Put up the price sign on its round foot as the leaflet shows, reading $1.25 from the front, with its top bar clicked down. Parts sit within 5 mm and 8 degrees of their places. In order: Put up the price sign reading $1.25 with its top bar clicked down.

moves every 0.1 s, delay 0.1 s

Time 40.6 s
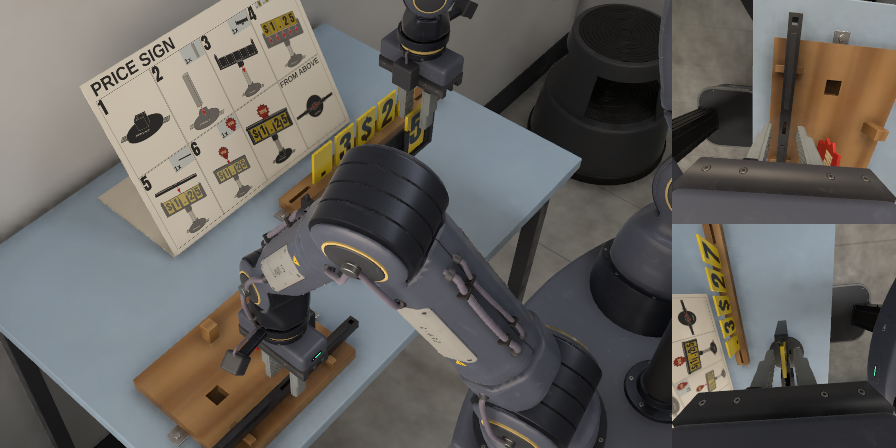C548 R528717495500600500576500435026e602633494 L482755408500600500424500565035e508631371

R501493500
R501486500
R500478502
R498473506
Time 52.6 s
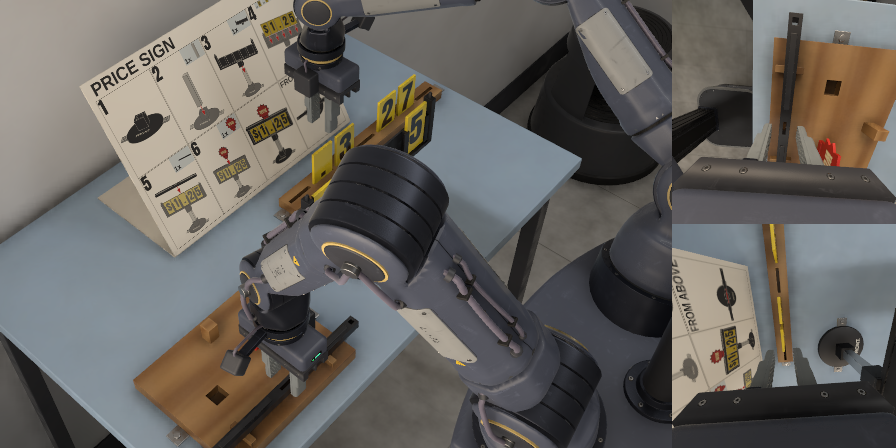C548 R494737512500600500576500435026e569657501 L482755408500600500424500565035e508631371

R501522500
R501514500
hold
hold
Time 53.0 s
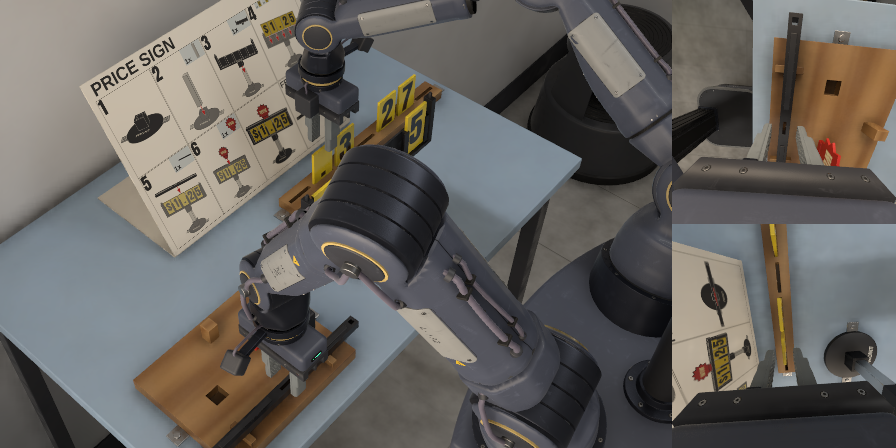C548 R494746512500600500576500435026e568661502 L482755408500600500424500565035e508631371

R501499499
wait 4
R500499499
hold
hold
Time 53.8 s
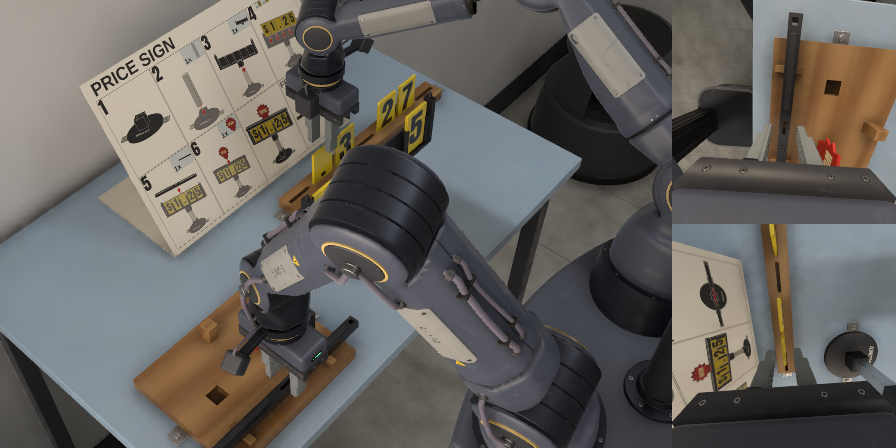C548 R494745512500600500576500435026e567661502 L482755408500600500424500565035e508631371

hold
R501507500
R501514500
R501517500
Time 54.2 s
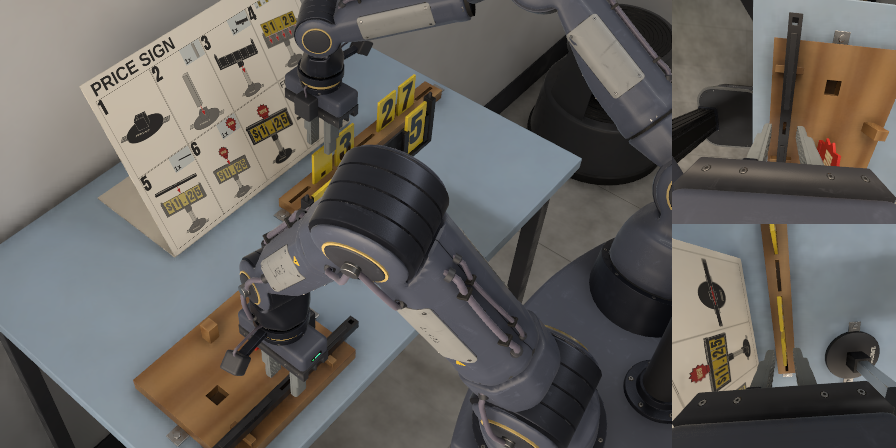C548 R494748512500600500576500435026e567661502 L482755408500600500424500565035e508631371

R501514499
R502509499
R502503500
hold
